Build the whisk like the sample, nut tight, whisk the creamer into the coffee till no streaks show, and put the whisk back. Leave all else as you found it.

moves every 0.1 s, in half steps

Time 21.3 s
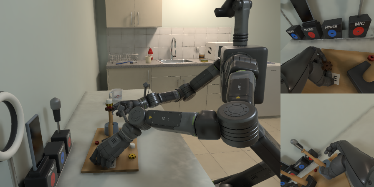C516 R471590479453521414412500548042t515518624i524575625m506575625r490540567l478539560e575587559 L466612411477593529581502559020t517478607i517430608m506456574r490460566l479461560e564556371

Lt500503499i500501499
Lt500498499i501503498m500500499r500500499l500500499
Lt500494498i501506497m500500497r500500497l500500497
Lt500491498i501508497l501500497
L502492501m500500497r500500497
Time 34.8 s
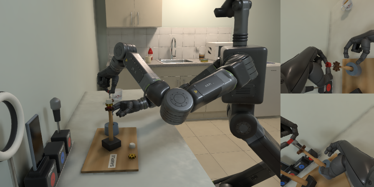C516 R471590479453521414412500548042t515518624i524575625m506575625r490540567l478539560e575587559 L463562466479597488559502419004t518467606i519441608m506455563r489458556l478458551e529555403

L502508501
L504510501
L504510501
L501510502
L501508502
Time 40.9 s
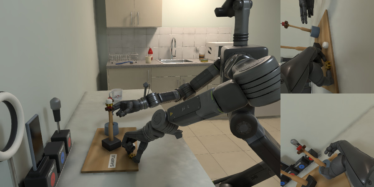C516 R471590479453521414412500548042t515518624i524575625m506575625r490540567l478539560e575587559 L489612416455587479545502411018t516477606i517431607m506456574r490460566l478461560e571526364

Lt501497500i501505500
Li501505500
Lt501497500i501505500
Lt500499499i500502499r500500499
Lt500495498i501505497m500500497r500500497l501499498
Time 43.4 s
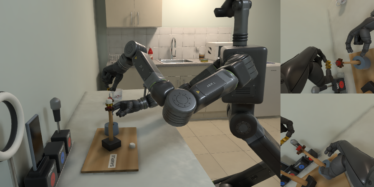C516 R471590479453521414412500548042t515518624i524575625m506575625r490540567l478539560e575587559 L463559466457587475552501414012t517472606i518435608m506455563r490457556l478458551e531555400

L494518515t500498499i501506498
hold
Lr500500501
L504496501499500502500m500500501
hold
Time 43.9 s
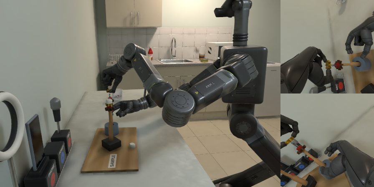C516 R471590479453521414412500548042t515518624i524575625m506575625r490540567l478539560e575587559 L463560467457587475553502415013t518473607i518435608m506455563r490457556l478458551e530556402

hold
L502500501
L502504499
L502506499502500499500
L502508499
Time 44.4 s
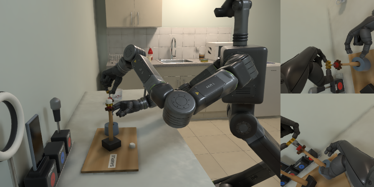C516 R471590479453521414412500548042t515518624i524575625m506575625r490540567l478539560e575587559 L463562467457587476553502415013t518473607i517435608m506455564r490457556l478458551e531557401

L502508501
L502508501
L502508501
L504510501
L503510503
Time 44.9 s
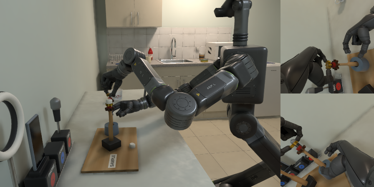C516 R471590479453521414412500548042t515518624i524575625m506575625r490540567l478539560e575587559 L463565466457587476553502415013t518473607i517435608m506455564r490457556l478458551e532558401

L502508501
L502508501
L502506501
hold
hold
Lt499498499
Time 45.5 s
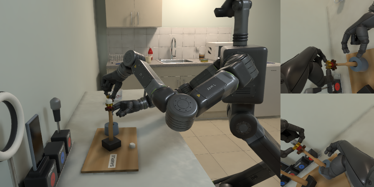C516 R471590479453521414412500548042t515518624i524575625m506575625r490540567l478539560e575587559 L462567466457587476553502415013t518473607i517435608m506455564r490457556l478458551e533559400

L504498501500496500500t499499500i500503499
L504498501500494500500t501500500i500500501
L503496503500492500500t500501500i500499500
L503492503499492502500t500502500i500499500
L506476500t500503500i500498499
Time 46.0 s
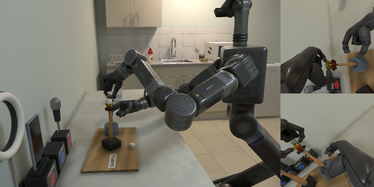C516 R471590479453521414412500548042t515518624i524575625m506575625r490540567l478539560e575587559 L463566466458587473557502418016t517475607i517433609m506455564r490457556l478458551e532559401

L511460497t500504500i500497499
L523454486t499506500i499494499m500501504r500501504l500501501
L541460472501498498500t499503499m500501507l501502505
L558480456501496496500m500501507l500501504
L568508444502492494500m500500506r501502504l501502504
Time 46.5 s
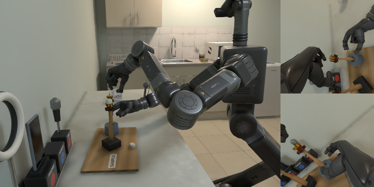C516 R471590479453521414412500548042t515518624i524575625m506575625r490540567l478539560e575587559 L472559459460588473559502419023t517480606i516427608m506456571r490459561l478460555e534556396

L566542438504490495500r500502504l501502503
L557570437504492495500i500501500l501501503
L549594439502494494500m500500501r500500502
L539602444501494496500m500500501r500500502
L531608449501494496500l500500501
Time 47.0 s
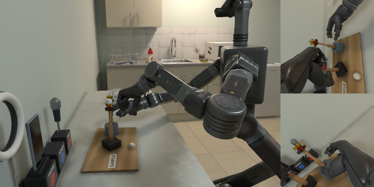C516 R471590479453521414412500548042t515518624i524575625m506575625r490540567l478539560e575587559 L485581443465590472565502424023t517480606i517427608m506456574r490460565l479461558e555552374

L526610451
L522600458502498499500r500499501
L518586468502498499500
L511568484l500499501
L505552495
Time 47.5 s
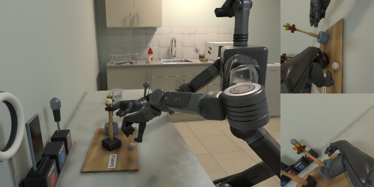C516 R471590479453521414412500548042t515518624i524575625m506575625r490540567l478539560e575587559 L489604434467591473566502425023t517480606i517427608m506456574r490460566l478461560e565542367

L502530501
hold
hold
hold
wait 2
L499496502
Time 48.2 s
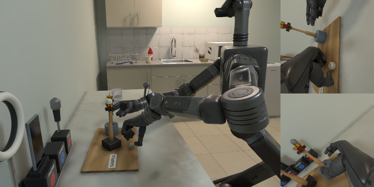C516 R471590479453521414412500548042t515518624i524575625m506575625r490540567l478539560e575587559 L489607434467591473566502425023t517480606i517427608m506456574r490460567l478461560e565544367

hold
hold
hold
L502506501t500499500
L502512501
L502518501
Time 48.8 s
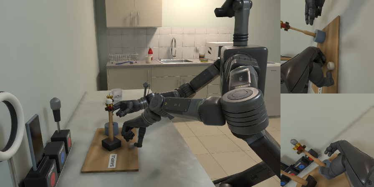C516 R471590479453521414412500548042t515518624i524575625m506575625r490540567l478539560e575587559 L489608434467591473566502425022t517479606i517427608m506456574r490460567l478461560e565545368

L501516502
L501512502
L501506502
L502502501
hold
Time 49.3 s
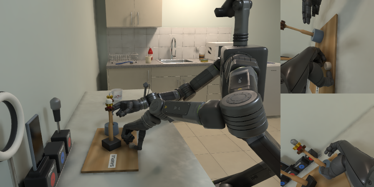C516 R471590479453521414412500548042t515518624i524575625m506575625r490540567l478539560e575587559 L489611434467591473566502425022t517479606i517427608m506456574r490460567l478461560e565547368

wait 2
Lt501495500i501505500
hold
Li501505500
Li500505500
Lt500499500i500505500
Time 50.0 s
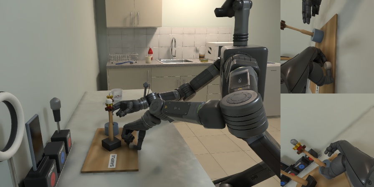C516 R471590479453521414412500548042t515518624i524575625m506575625r490540567l478539560e575587559 L489611434467591473566502425014t517474606i518434608m506456574r490460567l478461560e565547368

Lt500498500i500505500
Lt500497500i501505500
Lt500499500i501502499r500500499
Lt500496498i501505497m500500498r500500497l501500498
Lt501492496i501508495m500500497
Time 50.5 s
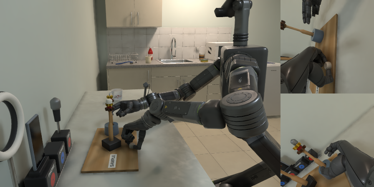C516 R471590479453521414412500548042t515518624i524575625m506575625r490540567l478539560e575587559 L489611434467591473566502425011t517472606i518437608m506456574r490459565l479461560e565547368

L501488502t501492497m500500497r500500497l501500497
L501468502t501491497i502510496m500500497r500500497
L500446506500496500500m500500497r500500497l501500497
L498430514500492500500m500500497r500500497
L493414523500488500500m500500497r500500497l500500498e483506510
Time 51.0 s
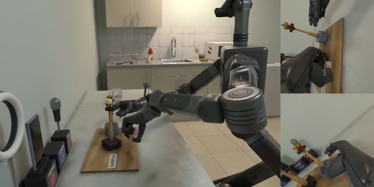C516 R471590479453521414412500548042t515518624i524575625m506575625r490540567l478539560e575587559 L488602435468591472568502427009t518471607i518437608m506456569r490460561l479461555e564544368

L489398530500484500500m500500497l500500498e469528522
L487388538500480500500m500500497r500499497l500500498e449552540
L482386543498474499500e424564562
L472392548498466499500m500499497l500499498
L459398555498456499500
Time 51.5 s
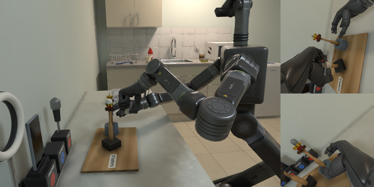C516 R471590479453521414412500548042t515518624i524575625m506575625r490540567l478539560e575586559 L484574444475591466582502443009t518471607i518437608m506456564r490459557l479460552e548557381

L447410562500446500500r499499499
L437418569500436500500
L434440571498436499500r500499499l500499499e407444631
L442464565498446501500e437418590
L453488547497458503500e462430560
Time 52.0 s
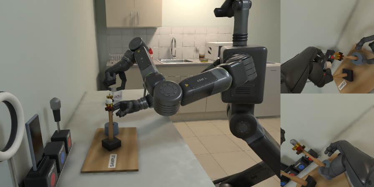C516 R471590480453521414412500548042t515518624i524575625m506575625r490540567l478539560e575587559 L469557461495591458599500490010t518471607i518437608m506455563r490458556l478459551e522549415

L466514532499474502500e482472543
L481524517499486502500e492500527
L493514509
hold
hold
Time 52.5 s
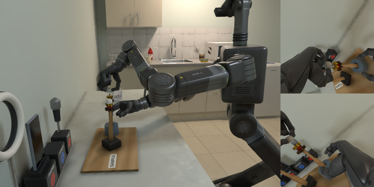C516 R471590479453521414412500548042t515518624i524575625m506575625r490540567l478539560e575586558 L464560466500590457600501503010t518471607i518437608m506455563r490458556l478459551e520545422

hold
hold
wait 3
L504500499
L505504497
L505506497501500498500
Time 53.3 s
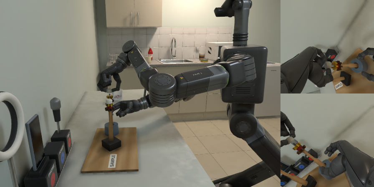C516 R471590479453521414412500548042t515518624i524575625m506575625r490540567l478539560e575586558 L465561466500590457600502503010t518471607i518437608m506455563r490458556l478459551e520546421

L504508499
L504508501
L503506503
L502504501
hold
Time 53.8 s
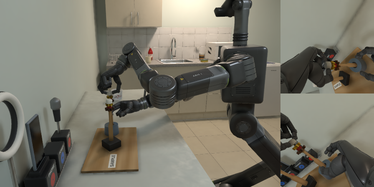C516 R471590479453521414412500548042t515518624i524575625m506575625r490540567l478539560e575586558 L465563465501591458600501503010t518471607i518437608m506455563r490458556l478459551e520547421

hold
hold
R490502483493500504500t500505500i500495500m500495500e498504470 Lt500496498i500506498
R481504463488500507500e499508439 Lt501500500i500501500
R480506455488500507500t500505500i500495500m500495500e500508427 Lt500501500i500499500
